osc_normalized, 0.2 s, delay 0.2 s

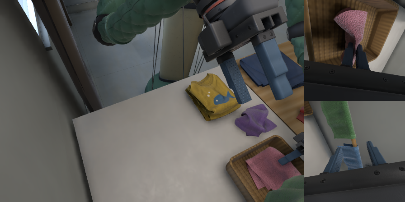R 875 26 517, 73 47 -50, 43 25 87, 56. L 823 345 90, 36 -51 -78, 36 -69 62, 8. Base. Camera 1041 -117 716, -56 -4 -83, -10 99 2

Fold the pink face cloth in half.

[0.000, 0.000, 0.000, 0.000, 0.000, 0.000, -0.02, -0.024, -0.061, 0.116, 0.124, -0.039, -0.024, 0.87, 0.000, 0.000, 0.000]
